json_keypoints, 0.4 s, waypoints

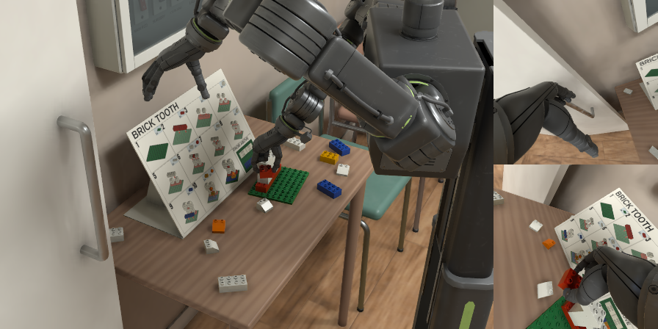R 331 -310 120, 0 0 -100, 99 17 0, 17, tips 13 19 104, 13 59 105, 6 36 56, -8 34 50, -18 34 45. L 471 52 517, 0 0 -100, -100 0 0, 81, tips 13 10 103, 18 -89 104, 3 -90 105, -11 -90 102, -24 -88 86. Base. Camera 248 1093 1058, 8 -83 -55, -100 -10 0
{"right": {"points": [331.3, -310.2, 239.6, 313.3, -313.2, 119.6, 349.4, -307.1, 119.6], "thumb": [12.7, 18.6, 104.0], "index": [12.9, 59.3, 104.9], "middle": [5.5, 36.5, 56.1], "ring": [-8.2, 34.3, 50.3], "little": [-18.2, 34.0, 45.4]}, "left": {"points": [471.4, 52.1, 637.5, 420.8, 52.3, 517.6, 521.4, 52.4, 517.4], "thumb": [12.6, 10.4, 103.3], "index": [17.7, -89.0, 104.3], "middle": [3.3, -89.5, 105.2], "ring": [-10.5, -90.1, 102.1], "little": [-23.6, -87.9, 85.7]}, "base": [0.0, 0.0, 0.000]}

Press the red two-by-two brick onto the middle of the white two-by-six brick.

{"right": {"points": [328.3, -418.2, 252.9, 317.6, -415.6, 132.9, 338.6, -420.5, 132.8], "thumb": [12.8, 23.1, 103.2], "index": [13.3, 55.0, 104.1], "middle": [5.5, 36.5, 56.9], "ring": [-8.2, 34.0, 50.4], "little": [-18.0, 34.0, 45.7]}, "left": {"points": [471.5, 52.2, 637.5, 421.0, 52.4, 517.6, 521.6, 52.5, 517.4]}}
